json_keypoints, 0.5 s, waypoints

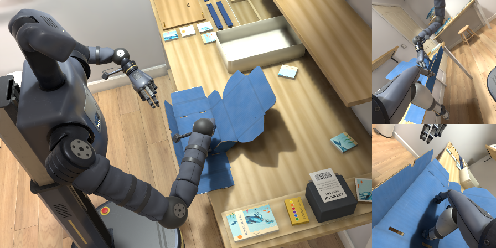R 463 61 797, 15 1 -99, 3 100 1, 81, tips 14 0 124, 22 96 126, 7 96 125, -10 41 64, -21 39 58. L 278 300 836, 25 -31 -92, -36 85 -38, 96, tips 19 11 124, 23 -101 126, 7 -107 125, -10 -40 69, -21 -39 61. Base. Camera 350 -924 2030, 3 66 -75, 97 -19 -13
{"right": {"points": [445.2, 59.6, 915.8, 461.4, 10.2, 796.4, 464.4, 111.1, 797.8], "thumb": [13.7, -0.3, 124.4], "index": [22.5, 95.5, 125.5], "middle": [6.7, 95.6, 125.2], "ring": [-10.0, 40.5, 64.4], "little": [-21.5, 39.2, 58.3]}, "left": {"points": [247.6, 337.1, 945.8, 256.4, 349.3, 813.4, 298.7, 250.9, 857.9], "thumb": [19.2, 10.9, 123.6], "index": [23.4, -100.8, 125.9], "middle": [6.5, -106.6, 125.4], "ring": [-10.2, -39.9, 68.7], "little": [-21.3, -38.9, 61.1]}, "base": [0.0, 0.0, 0.000]}

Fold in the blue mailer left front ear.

{"right": {"points": [445.9, 56.7, 902.8, 461.2, 5.3, 783.8, 464.2, 108.0, 784.2], "thumb": [15.5, -2.2, 124.4], "index": [23.6, 95.2, 126.0], "middle": [6.6, 95.8, 125.2], "ring": [-10.0, 40.7, 64.0], "little": [-20.6, 39.1, 57.5]}, "left": {"points": [261.8, 333.6, 930.7, 285.9, 351.2, 806.7, 304.5, 269.6, 828.9], "thumb": [15.2, -3.3, 124.9], "index": [23.4, -84.1, 125.0], "middle": [6.5, -84.8, 125.3], "ring": [-10.1, -40.7, 65.6], "little": [-21.0, -38.7, 59.8]}}
